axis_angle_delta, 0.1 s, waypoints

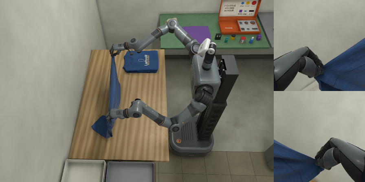R 770 -247 381, 55 3 -84, 84 2 55, 0, tips 15 37 124, 24 51 125, 6 50 126, -13 47 121. L 728 339 357, 53 2 -85, -85 -3 -53, 0, tips 16 -38 125, 24 -54 125, 6 -52 127, -13 -48 121. Base. Camera 443 1104 1758, 6 -58 -81, -100 -4 -5

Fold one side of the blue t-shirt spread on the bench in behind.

right position: -1.8 -0.1 -1.7; rotation: -0.13 0.99 -0.02 1.7; thumb: 0.6 3.1 -1.4; index: -0.2 -1.8 -0.9; middle: 0.0 -1.2 -0.6; ring: 0.0 0.1 0.0
left position: -1.6 0.0 -1.5; rotation: 0.09 0.99 -0.04 1.2; gripper: 0.1; thumb: 0.5 -3.2 -1.5; index: -0.1 1.9 -0.9; middle: 0.0 1.3 -0.7; ring: 0.0 0.0 0.0
base: 0.0 0.0 0.0
